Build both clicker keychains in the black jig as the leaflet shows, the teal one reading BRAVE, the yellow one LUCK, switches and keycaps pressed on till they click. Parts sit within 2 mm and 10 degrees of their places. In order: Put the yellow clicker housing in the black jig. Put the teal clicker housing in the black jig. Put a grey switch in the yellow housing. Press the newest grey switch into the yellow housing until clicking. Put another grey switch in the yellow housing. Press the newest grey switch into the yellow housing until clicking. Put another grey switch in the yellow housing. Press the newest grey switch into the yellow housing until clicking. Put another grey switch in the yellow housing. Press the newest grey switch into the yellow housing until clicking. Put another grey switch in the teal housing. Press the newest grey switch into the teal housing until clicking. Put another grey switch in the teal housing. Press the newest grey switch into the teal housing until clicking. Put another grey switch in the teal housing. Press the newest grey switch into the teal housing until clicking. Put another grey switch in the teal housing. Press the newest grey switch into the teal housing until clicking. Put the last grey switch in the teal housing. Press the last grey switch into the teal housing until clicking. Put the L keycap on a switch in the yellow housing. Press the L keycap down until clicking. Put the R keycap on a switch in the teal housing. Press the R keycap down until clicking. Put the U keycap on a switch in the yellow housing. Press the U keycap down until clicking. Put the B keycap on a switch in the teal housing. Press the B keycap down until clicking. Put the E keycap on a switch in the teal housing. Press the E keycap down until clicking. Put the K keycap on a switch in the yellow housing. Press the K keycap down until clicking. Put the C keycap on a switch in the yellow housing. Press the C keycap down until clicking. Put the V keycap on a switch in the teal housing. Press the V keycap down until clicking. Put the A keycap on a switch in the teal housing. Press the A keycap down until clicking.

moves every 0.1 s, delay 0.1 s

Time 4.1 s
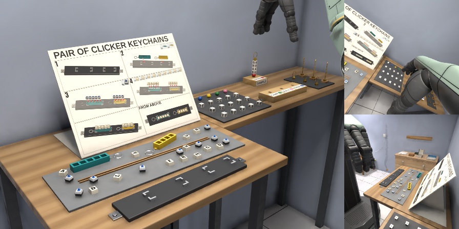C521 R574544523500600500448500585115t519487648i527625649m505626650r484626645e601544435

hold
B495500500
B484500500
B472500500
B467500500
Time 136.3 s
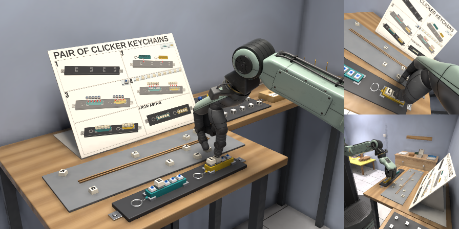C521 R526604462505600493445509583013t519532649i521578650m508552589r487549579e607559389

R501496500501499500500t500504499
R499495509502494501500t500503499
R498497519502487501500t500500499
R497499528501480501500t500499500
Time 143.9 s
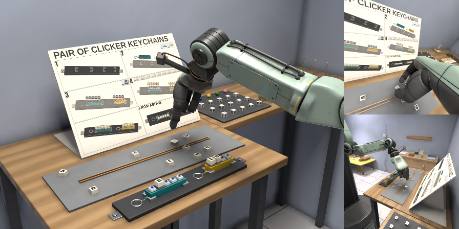C521 R503596486469595501512503599011t520535649i521578650m508552590r487549580e589555403

R502518505502528509500
R501517505503527508500
R501516505504526508500
R501513504504521506500
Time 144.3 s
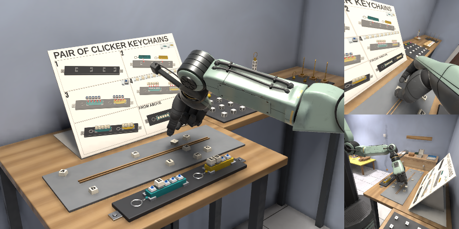C521 R503603489460590520551504586011t520535649i521578650m508552590r487549580e586555402

R501509502503514504500
R500504501501507502500
hold
R500500500500501500500
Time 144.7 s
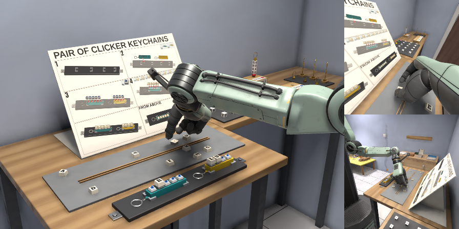C521 R503607491460586530566504575011t520535649i521578650m508552590r487549580e582554403

hold
R500500500
hold
R500504500
R500509500
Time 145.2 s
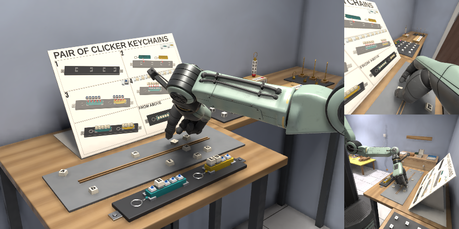C521 R503607490460586531566504575011t520535649i521578650m508552590r487549580e582554403

R501511500
R500509500
R500507500
R500504500t500503500i500499500
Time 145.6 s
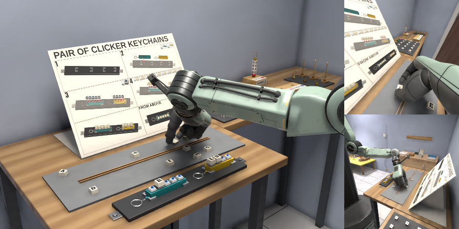C521 R503611491460586530566504575011t520535649i521578650m508552590r487549580e582554403

Rt500507500i500495500
hold
Rt500506500i501495500
Rt500501499i500498499
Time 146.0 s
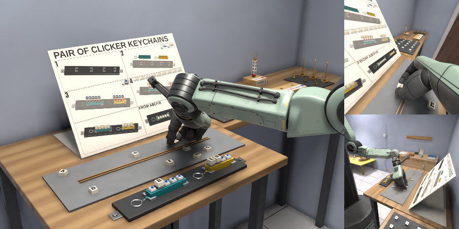C521 R503612491460586531566504575004t520540649i521574650m508552590r487549580e582553403

Rt500505498i501495498m500500498r500500498
Rm500499496r500500496
R500499500
R500497500499499499500m500500496r500500496
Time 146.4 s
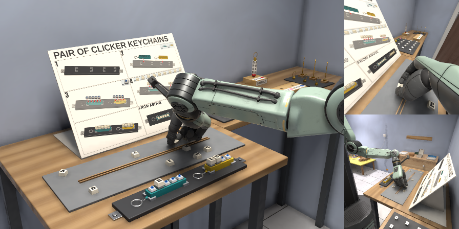C521 R503612491460586530566504575002t520541649i521573650m508552588r487549578e582554403

R499496497498497497500t501505499m500500496r500500497
R497494494497494495500i500497500r500501497
R493493490494488491500m500500497
R490493486491483485500t500501500i500499500m500501498r500501498
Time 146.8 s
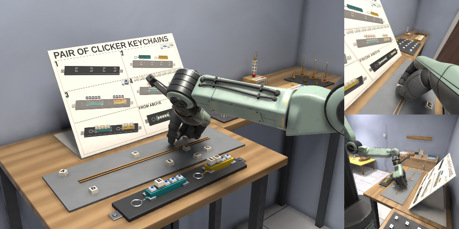C521 R503610489462589526563504578000t520546648i522569649m508552583r487549573e582553403

R486494481490479480500t500501500i500498500m500501498
R487497481492480481500t499499501i500501501m499500508r500499507
R493500489496489489500t499501501i499504501
Rt499502501
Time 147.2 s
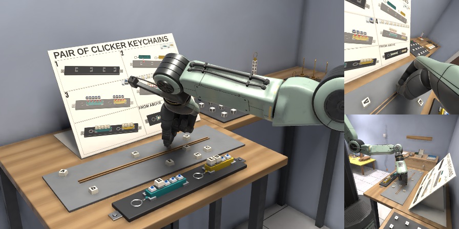C521 R499608481483598506539501592000t520546648i522568649m508552583r487549573e576551405

Rt500504500
R501500500500500500500t500501500i500498500
R501500500t501504499i501494499m500500498r500500499
R503497502499499497500t500502500i500498500m501500500r500500501
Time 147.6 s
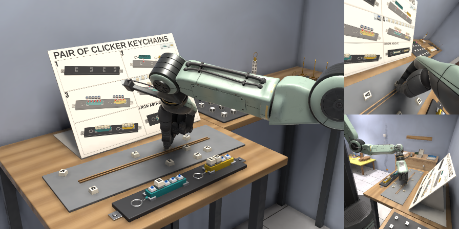C521 R499609480486599505536500593000t519549649i521572650m508552589r487549579e575551405

R507493504497498493500i500497500m500500501
R509492505497497491500i500497501
R509493504497497491500i501496500
R506496502498498494500i501494500
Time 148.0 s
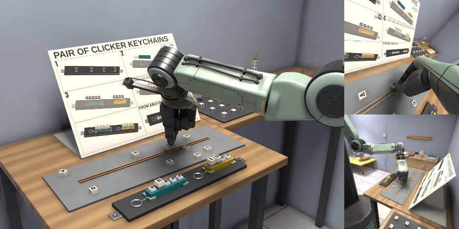C521 R502606481496600501533500594000t520550649i522567651m508552590r487549580e573549408

Rt500505498i501495498m500500499r500500499
R500504500m500500496r500500496
R500509500i500496498
R500511500m500500496r500500496
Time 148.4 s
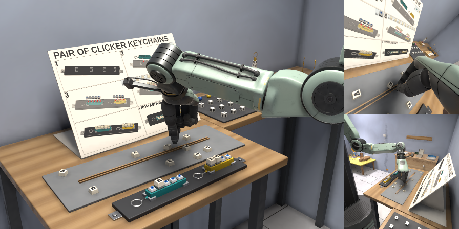C521 R503606481500600500532500595000t519550648i522565650m508552588r487549579e572549408

R500510500m500500497r500501497
R500506500m500500497
R500504500i501496499
R498502501t501503499r500500499
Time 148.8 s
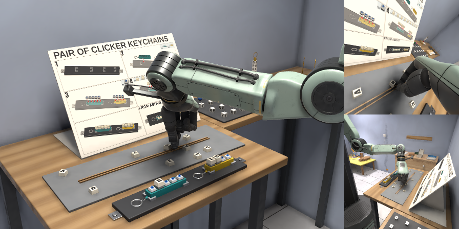C521 R503610482500600500532500595000t519550648i522565650m508553584r487550574e572549408

R495500502
R493500502t500503499
R494500502
R495499502i500497499
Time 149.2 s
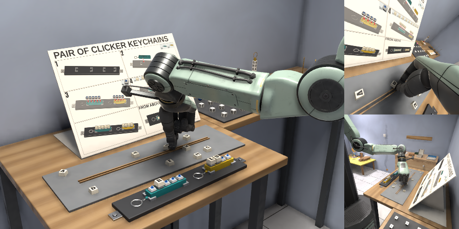C521 R502611482500600500532500595000t520550648i522565650m508552583r487550573e570548409

R496499501
R498500500
Ri501497499
R501499500
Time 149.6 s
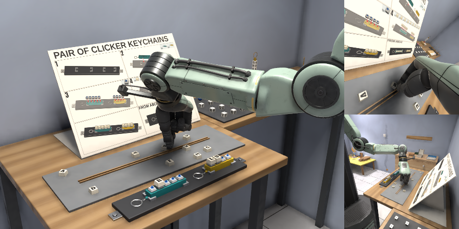C521 R500611483500600500532500595000t519550648i522565650m508552583r487550573e569547410

R503496499
R503492499
R501488500
R500487500
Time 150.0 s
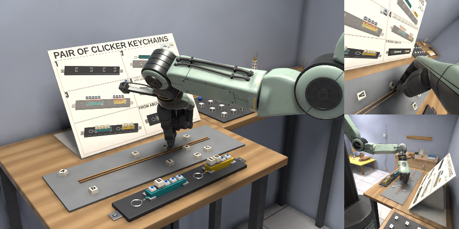C521 R501607482500600500532500595000t519550648i523565650m508552583r487550573e570548409

R500489500
R500494500
hold
R500499500
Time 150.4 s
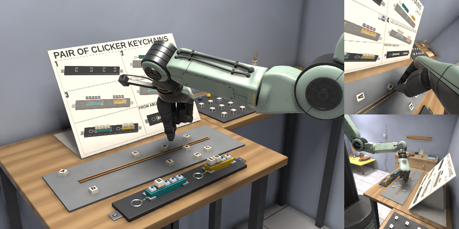C521 R501604482500600500532500595000t519550648i523565650m508552583r487550573e570548409

Rt500503499
R499500500500501500500
R495503501500506500500t500499500i500501500m500500501r500500501
R491505502500512500500t500490500i499508500m500500504r500499504
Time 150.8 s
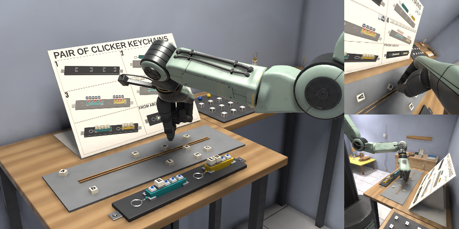C521 R500605483499600500536500593000t519550648i523566650m508552583r487550573e568546410

R489505502500515499500t500484500i498513500m500500506r500499506
R490505502500514499500m500499504
R494503502500509500500m500500503
hold
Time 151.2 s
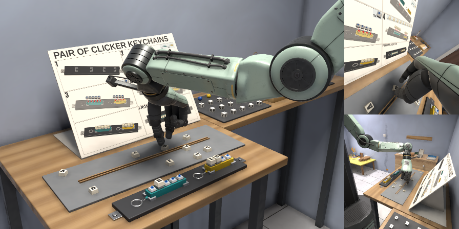C521 R496607483500600500552500585010t519535648i521578650m508552589r487549579e560541413

hold
hold
R499505500
R499511499t500501500
